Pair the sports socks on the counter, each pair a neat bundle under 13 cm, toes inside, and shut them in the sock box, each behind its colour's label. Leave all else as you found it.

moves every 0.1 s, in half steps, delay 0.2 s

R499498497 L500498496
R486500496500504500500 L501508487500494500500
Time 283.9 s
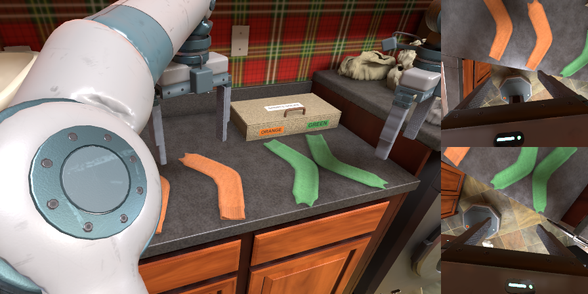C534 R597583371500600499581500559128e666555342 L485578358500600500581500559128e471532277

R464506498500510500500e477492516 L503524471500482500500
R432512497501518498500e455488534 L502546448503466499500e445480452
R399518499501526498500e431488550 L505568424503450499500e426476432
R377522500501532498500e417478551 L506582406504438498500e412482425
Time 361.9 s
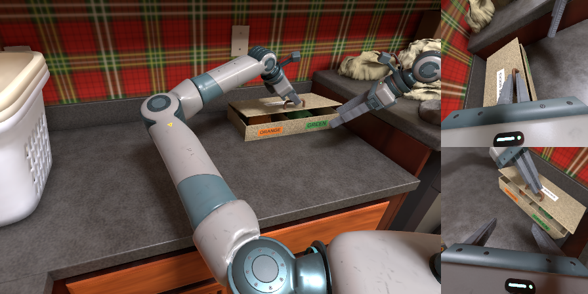C534 R594601440443574536554500584100e696554360 L571603475563566542527532409009e463581397

L501516491
hold
hold
hold
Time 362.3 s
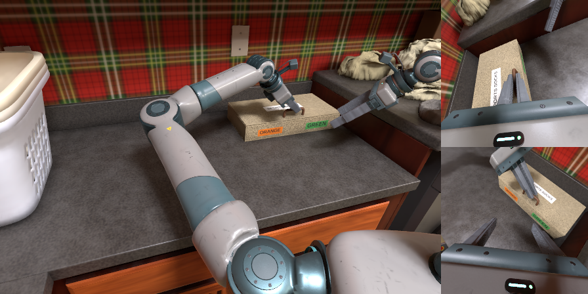C534 R594601439444574536554500584100e697554360 L572609473564567538527527408009e462585398

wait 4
R498500499
hold
hold
R501498498
hold
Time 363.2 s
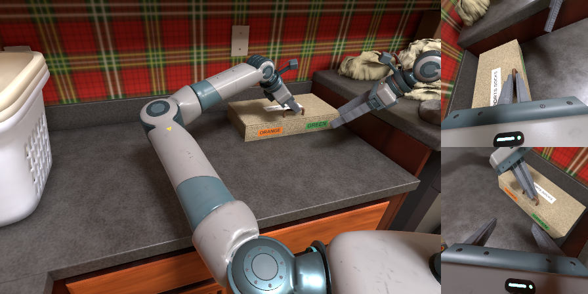C534 R594601440444575536554500584100e696554360 L572609473564567538527527408009e462585398

L500502496497502501525
hold
L496494495
L482478483
L473464463
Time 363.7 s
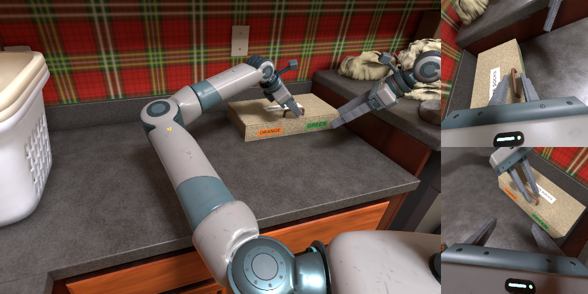C534 R594601440444575536554500584100e696555360 L572610472564567537526526407034e463585398

L476460430
L491466404e460480470
L507474384e463476469
L519482377500500500500e470474471
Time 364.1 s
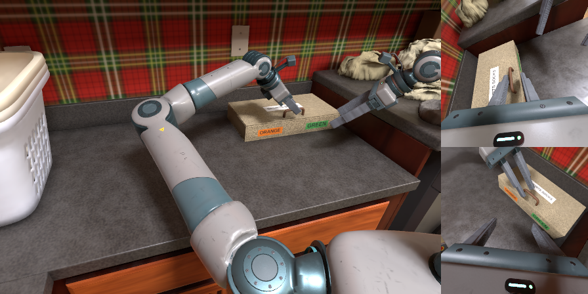C534 R594601440444574536554500584100e696554360 L568605465564567537526526407034e458583395

L521486389
L518492413
L510496448
hold
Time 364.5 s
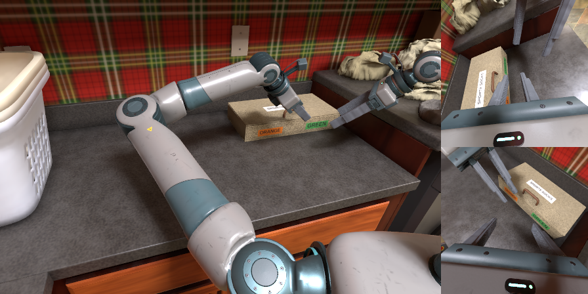C534 R594601440444575536554500584100e696555360 L571601446564567538527527408034e452579389

L502498492
hold
hold
hold
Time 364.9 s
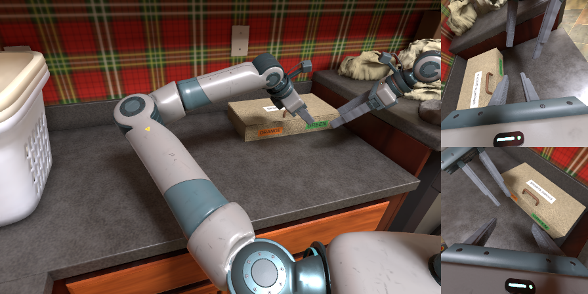C534 R594601440444575536554500584100e696555360 L572601442564567537527526407034e451578388

hold
hold
hold
hold
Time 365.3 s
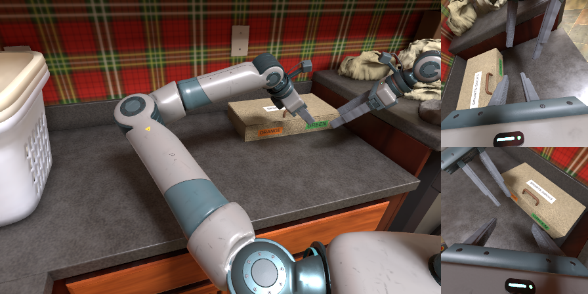C534 R594601440444575536554500584100e696555360 L572601442564567537527526407034e451578389

hold
hold
hold
hold
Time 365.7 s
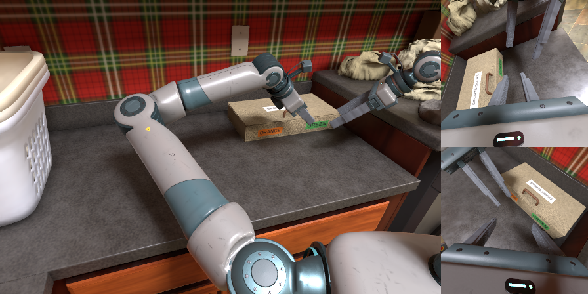C534 R594601440444575536554500584100e696555360 L572601442564567537527526407034e451578389

done
